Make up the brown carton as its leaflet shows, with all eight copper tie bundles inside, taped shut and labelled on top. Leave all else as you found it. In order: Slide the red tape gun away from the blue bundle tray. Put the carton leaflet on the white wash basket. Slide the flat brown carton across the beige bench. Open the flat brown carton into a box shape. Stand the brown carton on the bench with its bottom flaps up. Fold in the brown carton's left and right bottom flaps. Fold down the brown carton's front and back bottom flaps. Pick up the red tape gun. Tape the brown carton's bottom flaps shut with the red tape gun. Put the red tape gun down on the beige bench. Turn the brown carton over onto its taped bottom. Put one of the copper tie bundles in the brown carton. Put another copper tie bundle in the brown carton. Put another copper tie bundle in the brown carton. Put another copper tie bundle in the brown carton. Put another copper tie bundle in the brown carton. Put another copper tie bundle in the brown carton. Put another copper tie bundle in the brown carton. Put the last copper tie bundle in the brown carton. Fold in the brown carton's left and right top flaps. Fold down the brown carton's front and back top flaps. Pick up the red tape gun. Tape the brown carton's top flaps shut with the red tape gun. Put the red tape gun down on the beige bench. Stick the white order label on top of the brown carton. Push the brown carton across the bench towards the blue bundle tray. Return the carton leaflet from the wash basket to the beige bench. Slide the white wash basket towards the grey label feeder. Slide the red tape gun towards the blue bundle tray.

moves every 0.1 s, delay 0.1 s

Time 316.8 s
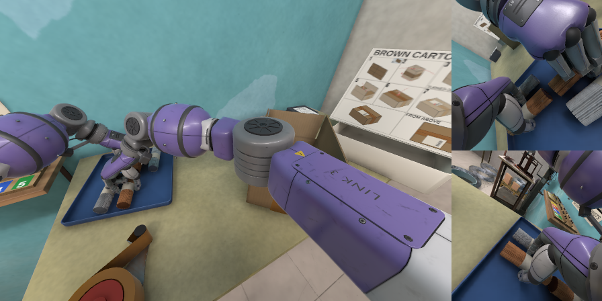C537 R426594325499600504404500472016t515527625i515574626m506543575r490540566e515539301 L416593358494597525403500476015t515472624i515427625m507457575r490460566e402544271

Rt501503499i501495499 Lt504465484i505535485m500500497r500500497
Rt502516494i503481495m500500498r500500498 Li506534486m500500497r500500497
Rt503529487i504468489m500500497r500500497 Lt503465484i505535485m500500497r500500497
Rt504535483i505464485m500500497r500500497 Lm500500497r500500497
Ri506464486m500500497r500500497 Lm500500497r500500497
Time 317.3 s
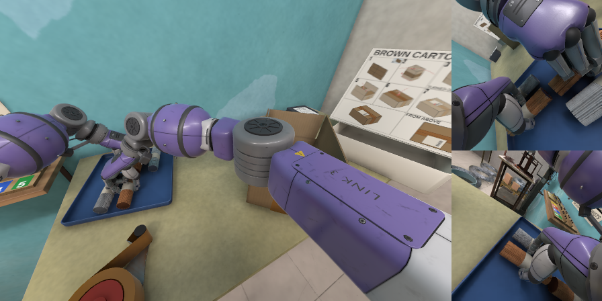C537 R426594325499600504404500472011t515531624i514572625m506543573r490540564e515539301 L417594357494597525403500476011t516470624i514430625m507457570r490459562e402544271

Rm500500497r500500497
Rt503533485m500500497r500500497 Lt504466484m500500497r500499497
Rm500500497r500500497
Lm500500497
Rt505533484m500500497r500501497 Lm500499498r500499499
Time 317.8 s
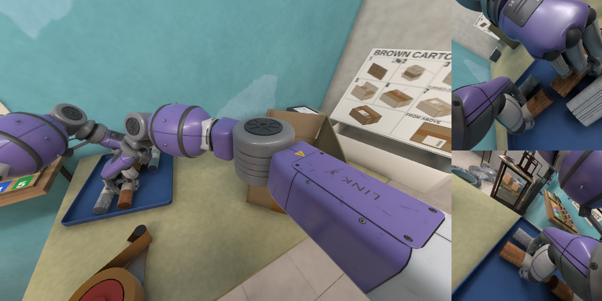C537 R426594325499600504404500472010t515532624i517572625m506543569r490540560e515539301 L417594358494597525403500476011t515470624i516430625m507457566r490459558e402544271

hold
R500499500m500500497 L500499500
R500492500m500501498r500501499 L500492500
R500482500 L500482501
R500472500 L501471500
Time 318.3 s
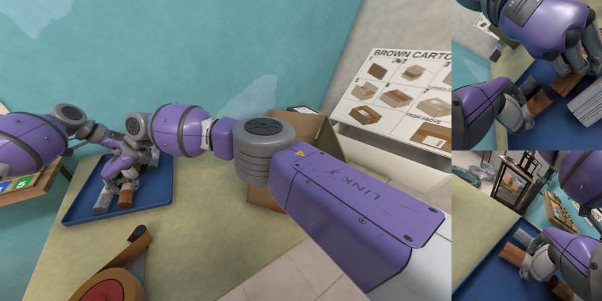C537 R426593325499600504404500472011t515532624i518572625m506544564r490541556e515539301 L416593357494597525403500476012t515470624i516430625m507456564r490458556e402543271

R500465499t506533484m500501499r500501499 L501465499
R500460499 L500460499t505466484m500499499r500499499
R500458500e501476498 L500459500
R501469500e499482499 L501469500
Re500491499 L501485500
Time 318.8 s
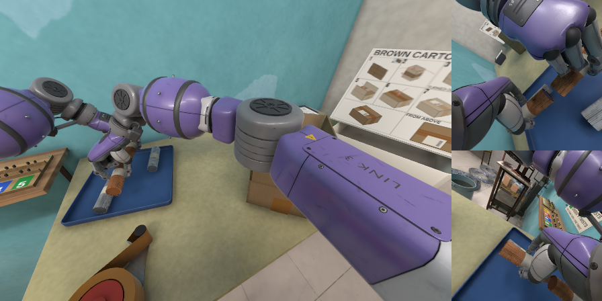C537 R426578325499600504404500472011t516532624i518572625m506545563r490543555e515530301 L416578358494597525403500476012t515470624i516430625m507455563r490457556e402536271

R500498499
hold
hold
hold
R500497499 L500497499
R500491499e499507499 L500490500501500500500e502501501
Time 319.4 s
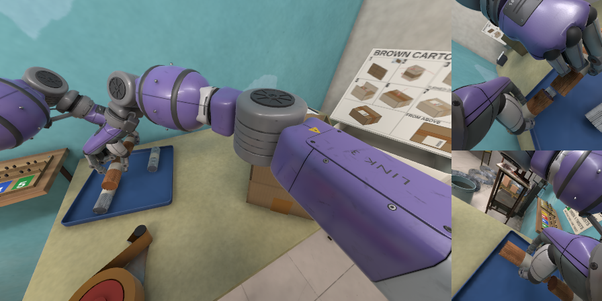C537 R426573325499600504404500472011t516532624i518572625m506545563r490543555e515528301 L417573358494597525403500476012t515470624i516430625m507455563r490457555e402534272

R500482500501500501500e497509497 L500480500e507500503
R500474500e494503494 L501472500e511494504
R501470500e491495491 L500470499t506466484e512488505
R501473499e490491491 L500474499500500501500e511485504
R500475500e491487490 L500475499e511482503
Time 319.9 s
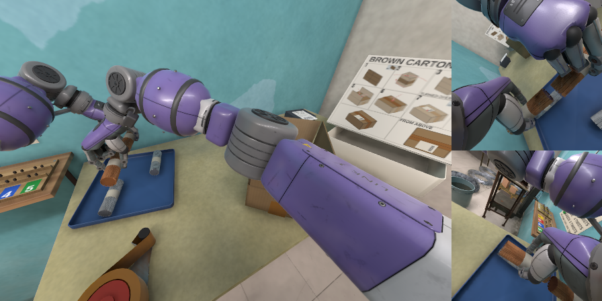C537 R426570326498600505404500472011t516532624i518572625m506545563r490543555e513535300 L416570359494596526403500476012t516470624i516430625m507455563r490457555e405538274

R500478500e491484490 L501477500e511480503
R500479500e491485489 L501479500e512479503
R500484499t506533484e491486488 L501485499e514480503
R500491499e491490487 L500491500499500500500e514483503
R500499499e493498492 L500500499t502466484e510493503
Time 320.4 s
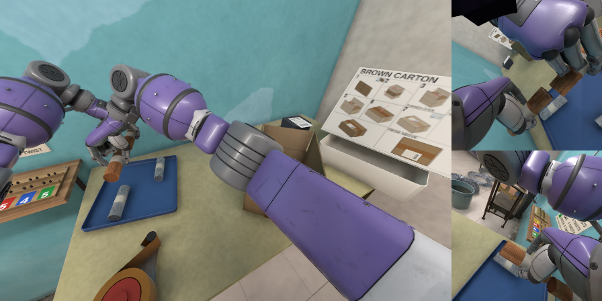C537 R425571330498600504404500472011t517532624i518572625m506545563r490543555e508541299 L416571363493596526403500476012t518470624i516430625m507455563r490457555e411541280

R501503500499500499500e497502497 Le504502502
R500499500
hold
hold
hold
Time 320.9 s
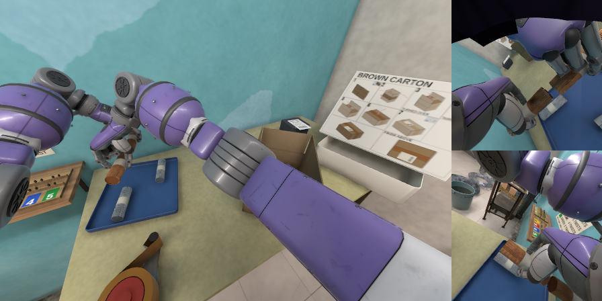C537 R425574331499600504404500472011t519532624i517571625m506545563r490543555e505543297 L415574363493597525403499476012t518470624i516430625m507455563r490457555e413543281

Re504496502
Re506494503
Re506491504
R500498499
hold
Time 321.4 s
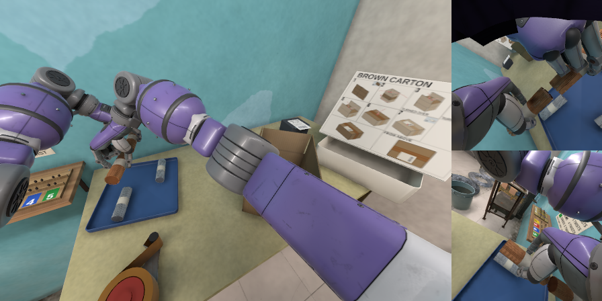C537 R425574331499600504404500472011t519532624i517571625m506545563r490543555e507541299 L415574364493597525403499476012t518470624i516430625m507455563r490457555e413543281

hold
R504499488504498500500t502533484e517509508 L507491495499499500500
R509501477508495500500e531513515 L513484490
R512503469510494500500e535511516 L516481487499498500500t501466485
R513502467511493500500e532502514 L516479485498497500500
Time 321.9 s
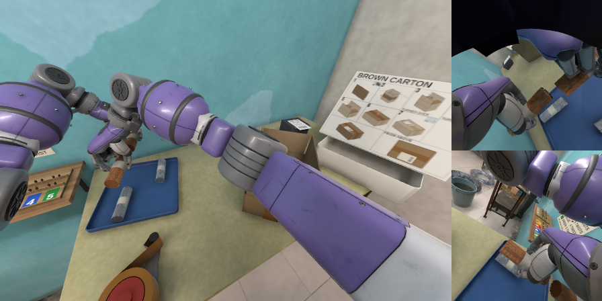C537 R426574328499600507404501470011t519532624i517571625m506545563r490543555e513543302 L417572362493597524403499476012t518470624i516430625m507455563r490457555e412545280

R516503460513491499500e533493513 L520473482497497501500
R523504453517489498500e533490512 L526466478497497501500
R530503454520486497500e530490510 L530461475497496501500
R536500462521484495500e526489508 L531460473497496501500e496493499
R541496478521483492500e525484506 L530461474497496501500e494485499
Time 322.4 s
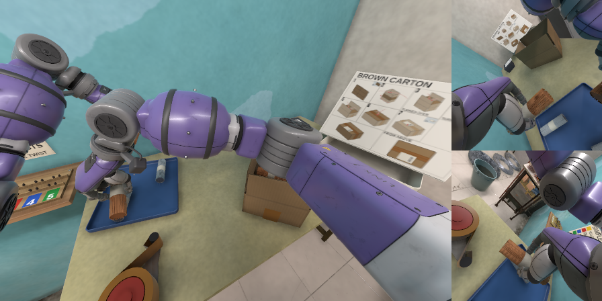C537 R436577308497593536412515456011t519532624i517572625m506545563r490543555e530541308 L429557352490598519405496470012t515470624i516430625m507455563r490457555e408547277

R547493489521482490500e528480505 L530461475496496501500e493477498
R552490500520481487500e532478504 L530463475495495501500e492471497
R555488506518482485500e534477502 L529468474495494501500e493471497
R556486512514483484500e536477500 L527476473493491502500e494475496
R556486516510485483500t501532485e538479498 L525485473491489503500e495476496
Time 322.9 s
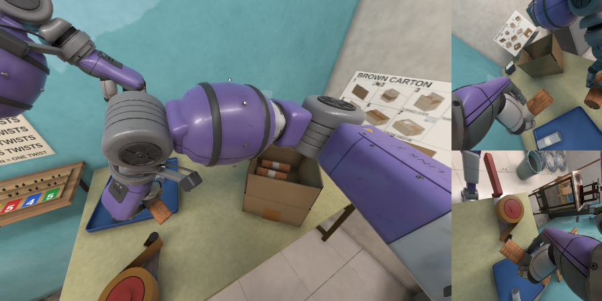C537 R460573304497576565434547442011t519532624i517572625m506545563r490543555e545532311 L444539339486598512408491462012t515470624i516430625m507455563r490457555e405537276

R555485519506488484500 L522498473489486504500e496481496
R554483521503490485500 L520507472487483505500t505466484e496484495
R554483523500492486500 L518519471484480506500e496487495
R553483524497493487500 L517525471483478506500e496488495
R554482526494495489500 L516530470482476507500e498495498
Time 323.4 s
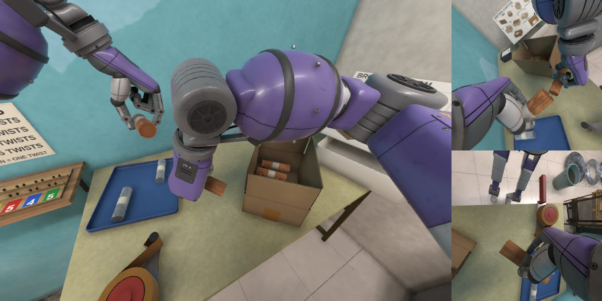C537 R486567312500569572460566437011t518532624i517572625m506545563r490543555e565524308 L454539325478597491420477445012t515470624i516430625m507455563r490457555e403527274

R553482527492496491500 L515531470482476507500e500493499
R552482527490498493500 L514533471482476507500e500499500
R550481527490499495500 L513530472484477506500e501497500
R533489517492499498500 L508521482489485504500e501501501
L503505493
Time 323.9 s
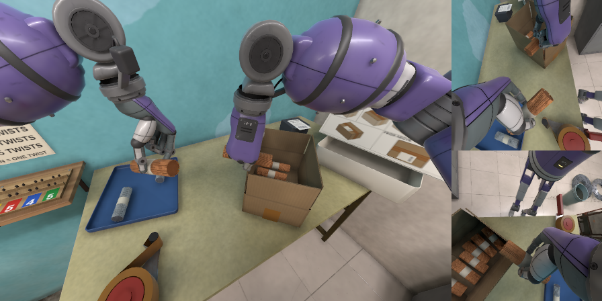C537 R513559325506577563475562426011t517532624i517572625m506545563r490543555e584523301 L461554308478585452451448430012t516470624i516430625m507455563r490457555e402525273

L500500499499499500500
hold
hold
hold
R501499500
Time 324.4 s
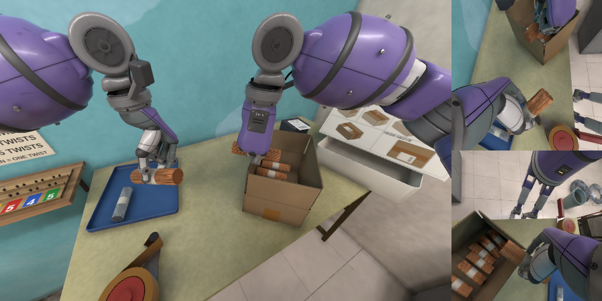C537 R519558327506580559477559423011t517532624i517572625m506545563r490543555e585523300 L463558305481581445459443429012t516470624i516430625m507455563r490457555e403525274

R501499500500500499500 L501499500
hold
R500498500
hold
hold
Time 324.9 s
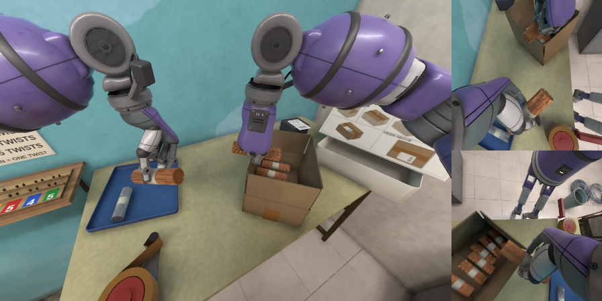C537 R519558328507580559477559423011t517532624i517572625m506545563r490543555e585523301 L463558305481581445459443429012t516470624i516430625m507455563r490457555e403525274

B500498500
B502494502
Rt504532485i504463484 B503487504
B505480507
R502500501 B506474508
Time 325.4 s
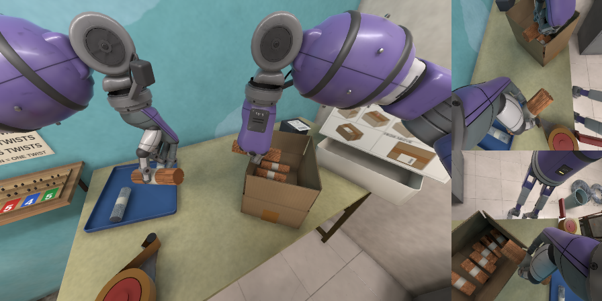C537 R519557328507580560477559423011t517532624i516572625m506545563r490543555e586522301 L463558305481582445459443429012t516470624i516430625m507455563r490457555e403525274

B508469510
Rt501532485i507464485 B509466511
B510464512
B509464512
Rt500532485 B509465512
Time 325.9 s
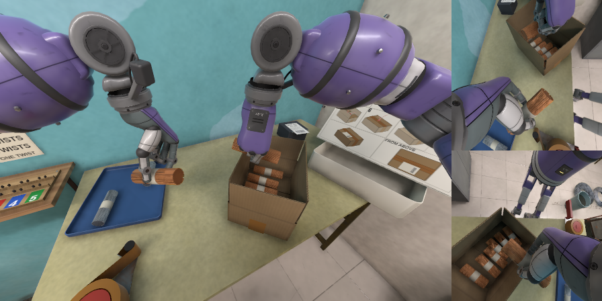C537 R519558328507580559477559423011t519532624i514572625m506545563r490543555e584522299 L463558305481581445459443429012t516470624i516430625m507455563r490457555e401525273

B508466511
Lt506466485 B508470510
B506475508
Rt500532486i507463485 B505481506
B503488504
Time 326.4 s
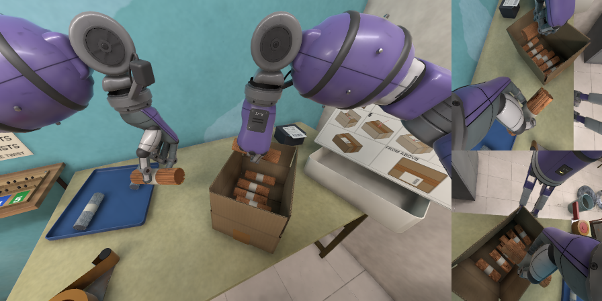C537 R519558328507580559477559423011t518532624i514572625m506545563r490543555e584522300 L463558305481581445459443429012t517470624i516430625m507455563r490457555e402525273

B502495502
hold
Rt500532485
hold
Lt503466485
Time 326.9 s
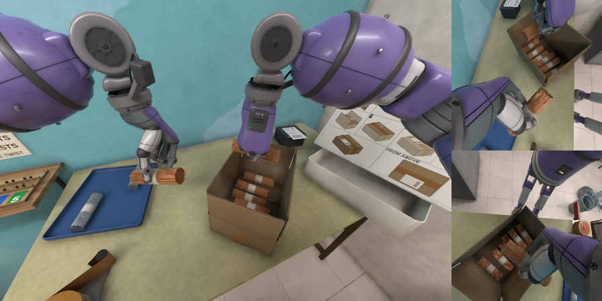C537 R519558328507580559477559423011t516532624i514571625m506545563r490543555e585523301 L463558305481581445459443429012t518470624i516430625m507455563r490457555e403525274

hold
hold
hold
R505519511
R509539522500499500500
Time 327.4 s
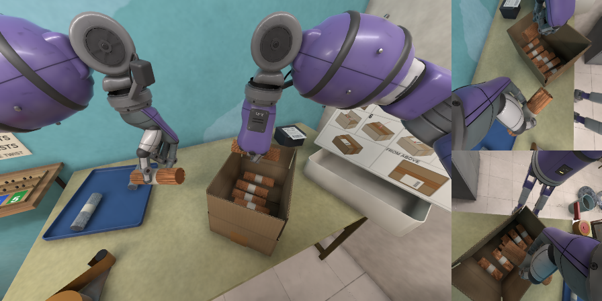C537 R519558328507580559477559423011t515532624i514571625m506545563r490543555e585522301 L463558305481581445459443429012t518470624i516430625m507455563r490457555e403525274

R510555523
R506556514 Lt502466485
R502557505e504523498
R500559500e503523498
R500555499e501523498
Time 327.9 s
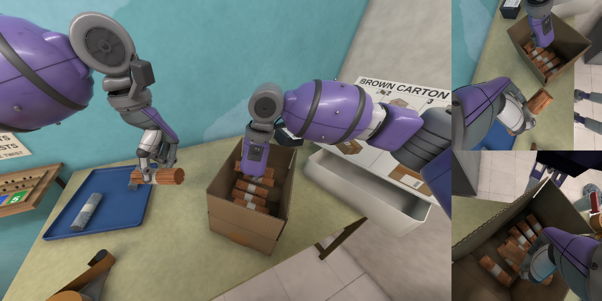C537 R522586336507580559478559423011t515532624i514571625m506545563r490543555e588535300 L463558305481581445459443429012t517470624i516430625m507455563r490457555e403525274

R500551498e500523498
R500538499e498516499
R500530498
R500515499
R501508499
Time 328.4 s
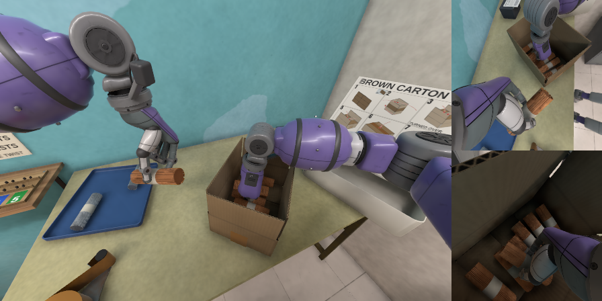C537 R522606336506580560478560423013t514528624i515567624m506545563r490543555e587545300 L463558305481581445459443429012t517470624i516430625m507455563r490457555e403525274

Rt504538484i505471488
hold
R501500500500500500500
hold
R501500500t512541482
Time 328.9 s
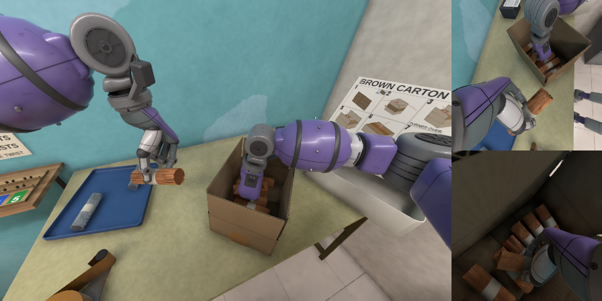C537 R522607336506580559477559423013t508527624i520565624m506545563r490543555e588545299 L463558305481581445459443429012t517470624i516430625m507455563r490457555e403525274

hold
R500499500500500500500t516539483
Rt516538484
hold
hold
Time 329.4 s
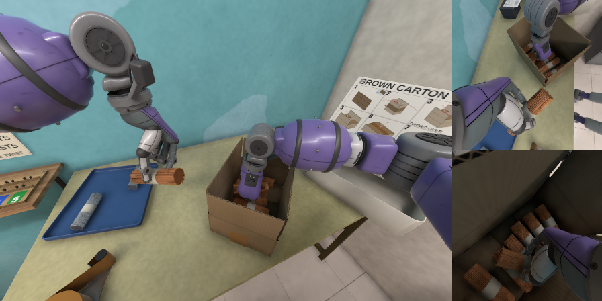C537 R522606336506580559477559423013t511528624i521566624m506545563r490543555e588545299 L463558305481581445459443429012t517470624i516430625m507455563r490457555e403525274

R500500499t510538484
R500501499t503519494i499485495
Rt497500500i501500500
Rt497500500i501501500
Rt498500499i500502500
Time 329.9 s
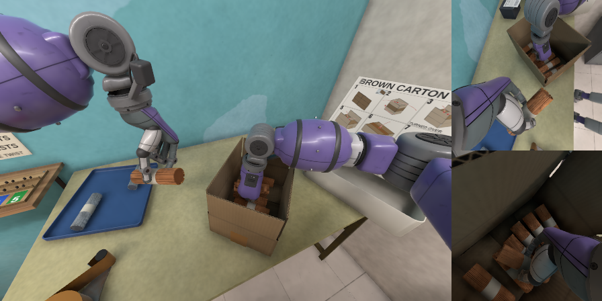C537 R522606336506580560477559423015t515525625i520566624m506545563r490543555e588545299 L463558305481581445459443429012t517470624i516430625m507455563r490457555e403525274

Rt500500499i500504500
Rt500499499i500505501
Rt501492500i498513502m500499505r500498504
Rt502492500i497516502m500498507r500497506
Rt501496500i496519502m500498508r500497507
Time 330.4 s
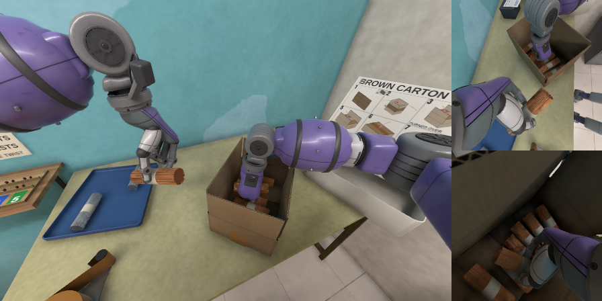C537 R522606336506580560477559423022t514519625i520568624m506544566r490541557e588545299 L463558305481581445459443429012t517470624i516430625m507455563r490457555e403525274

Rt501500500i494521501m500500506r500499506
R500504501t500502500i493522500m500501504r500500504
R501507501500500499500i493524500r500501503
R501494501t500501500i494525499 L504499501
R501473501i496526499m500500501 L509499502
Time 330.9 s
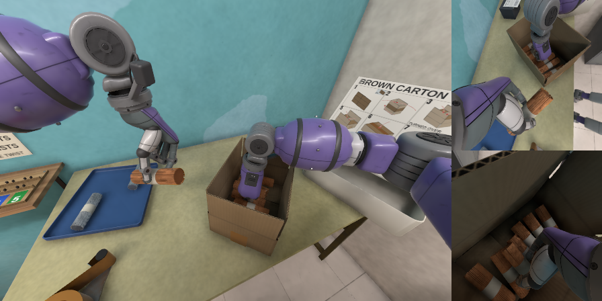C537 R522605336506580560478559423025t515518625i514572624m507544573r490540565e588545300 L463558305481581445459443429012t517470624i516430625m507455563r490457555e403525274

R500453501i497523498 L513499503
R500442501i501497501 L515499502
R500440499i503484502e498472502 L515499501500499500500
R500440500i503482502e497470502 L515500502
R507445501i502487500 L519500504
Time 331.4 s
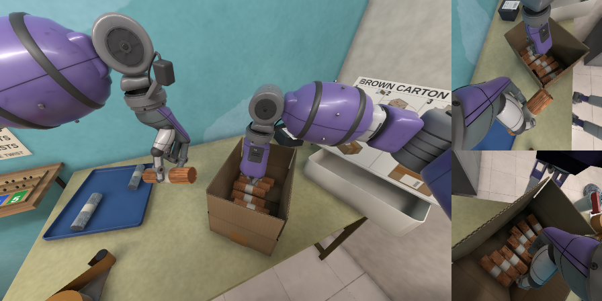C537 R522580336506580560478560423032t515518625i513585626m506544574r490540566e588536300 L470558306481581445459442429012t517470624i516430625m507455563r490457555e407525277

R519456502i501493500 L526501506
R539467505 L537500509
R556481507 L547502512
R567489508 L554502515e547495521
R570492508 L555502515e550492518
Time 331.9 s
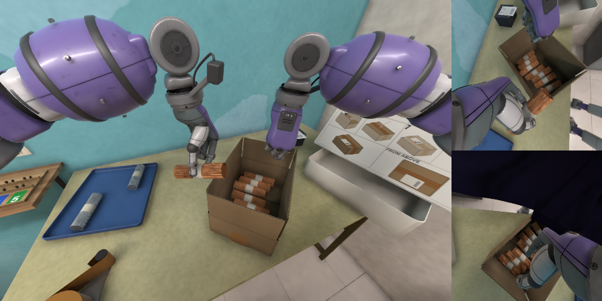C537 R536562337506580560478559423027t515518625i515576626m507544574r490540566e596527294 L485558309481581445459442429012t517470624i516430625m507455563r490457555e420524285

R572493508 L555502515
R570493508 L554503515
R561494507 L548510513
R551494506 L540519511e538501504
R533497504e508498488 L525534508e521506502
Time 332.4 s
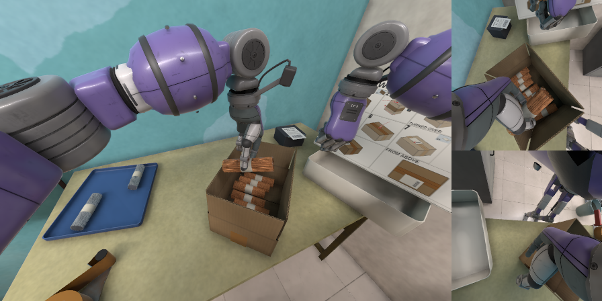C537 R571559342506580560478559423027t515518625i515576626m507544574r490540566e611529279 L512561317481581444459442429012t517470624i516430625m507455563r490457555e446522292

R513498502 L510546504t502467485e505517502
R502499500 L501558501e498527503
R499500500 L498561500e496535502
L500555500
L501550500
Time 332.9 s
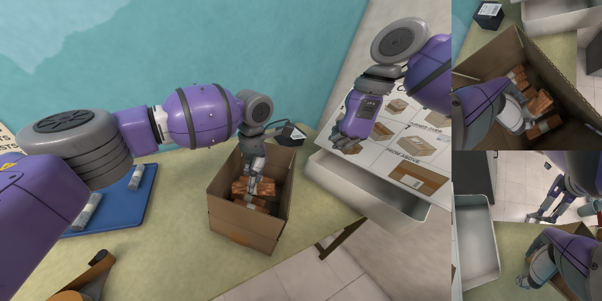C537 R580558342506580560478559423027t515518625i515576626m507544574r490540566e613528276 L519585319481581445459442429012t515470624i516430625m507455563r490457555e451532293

L500543500
L499534500
L500520500
L500509499
L500501500
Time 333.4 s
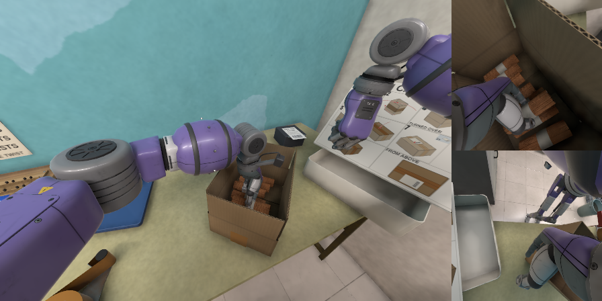C537 R580558343506580560478559423027t515518625i515576626m507544574r490540566e613528276 L519606319481581445459442429012t515470624i516430625m507455563r490457555e452544293

hold
hold
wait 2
R499500499
Lt504467485
hold
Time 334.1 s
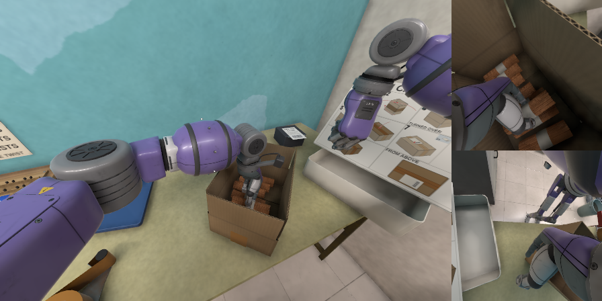C537 R580558342506580560478559423027t515518625i515576626m507544574r490540566e613528276 L519606319481581445460443429012t515470624i516430625m507455563r490457555e452545293

hold
L500501500t503476491i503526491
Lt501493498i501508498
Lt499500500i500499500
Lt500501500i501498500
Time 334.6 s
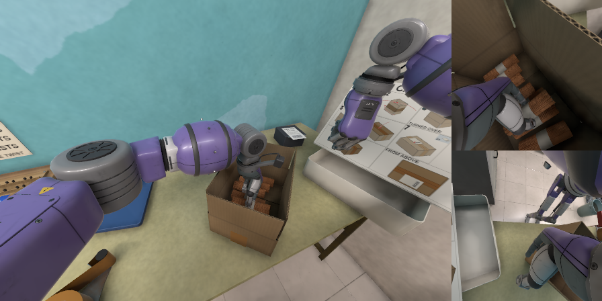C537 R580558342506580560478559423027t515518625i515576626m507544574r490540566e613528276 L519606319481581445459443429013t516471624i515430625m507455563r490457555e452545293

Li500497500
Lt500501499i500496500
Lt500507500i500492501m500501502r500501502
Lt499509500i499490501m500502506r500502506
Li499488501m500502507r500502507
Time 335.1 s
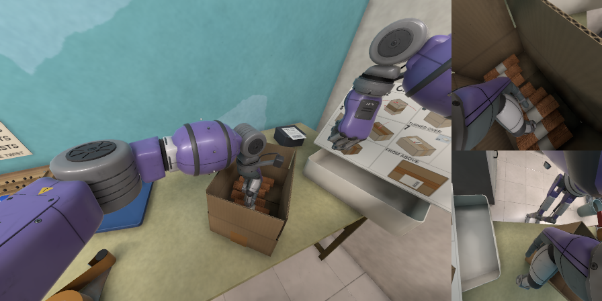C537 R580558342506580560478559423027t515518625i515576626m507544574r490540566e613528276 L519606319482582445459443429020t516477624i516428625m507455564r490457557e451545293

Li499488500m500501507r500502506
Li499487500m500500505r500501505
Li498487501m500499504
L500497499i498487501
L500478500i498486501
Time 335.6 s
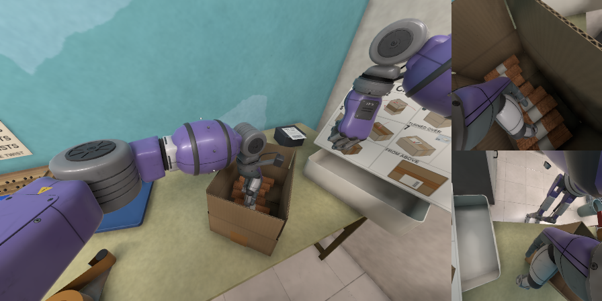C537 R580558342506580560478559423027t515518625i515576626m507544574r490540566e613528276 L519605319482582445459443429026t515482624i516424625m507456573r490460565e451545293

L500457500i499487500e499475503
L500444501i500501500e499467502
R500500500 L500442500i501510500
L500443500i501512500
L500444500i500509500e504464498
